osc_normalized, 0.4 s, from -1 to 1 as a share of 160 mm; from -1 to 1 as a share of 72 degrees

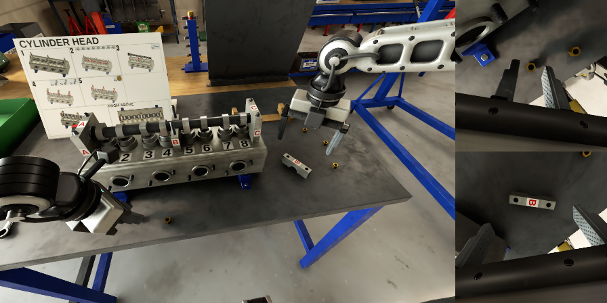R 433 -260 108, 0 0 -100, -59 -81 0, 110. L 342 167 38, 24 -24 -94, -71 -71 0, 32. Base. Head -9 46. Camera 119 -13 433, 68 -11 -72, -16 -99 0

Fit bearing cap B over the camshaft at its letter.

[-0.006, -0.019, -0.314, 0.000, 0.003, -0.249, -1.00, 0.000, 0.000, 0.000, 0.000, 0.000, 0.000, 0.41, 0.000, 0.000, 0.000, 0.000, 0.000]
